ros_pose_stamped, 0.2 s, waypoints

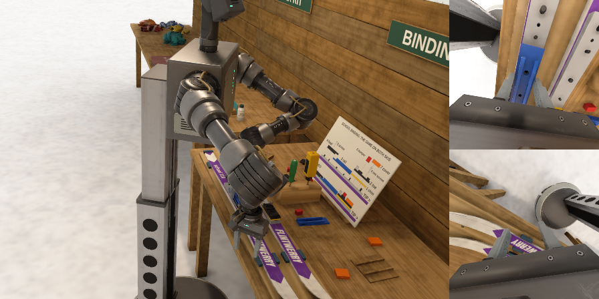R 281 -341 953, 0 0 -100, -95 31 0, 58. L 196 73 893, -1 1 -100, 89 45 0, 39. Base. Camera 344 -1449 1836, -13 89 -44, 98 18 8
right_pose: {position: {x: 0.2815, y: -0.3409, z: 0.9525}, orientation: {x: 0.588, y: -0.809, z: 0.000, w: 0.001}}
right_gripper: {position: 0.0579}
left_pose: {position: {x: 0.1961, y: 0.0730, z: 0.8928}, orientation: {x: -0.525, y: -0.851, z: -0.003, w: 0.005}}
left_gripper: {position: 0.0388}
base: {forward: 0.0000, left: 0.0000, turn_left: 0.000}

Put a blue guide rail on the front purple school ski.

right_pose: {position: {x: 0.2812, y: -0.3408, z: 0.9528}, orientation: {x: 0.582, y: -0.813, z: 0.000, w: 0.001}}
left_pose: {position: {x: 0.1961, y: 0.0730, z: 0.8868}, orientation: {x: -0.519, y: -0.855, z: -0.002, w: 0.004}}
left_gripper: {position: 0.0319}
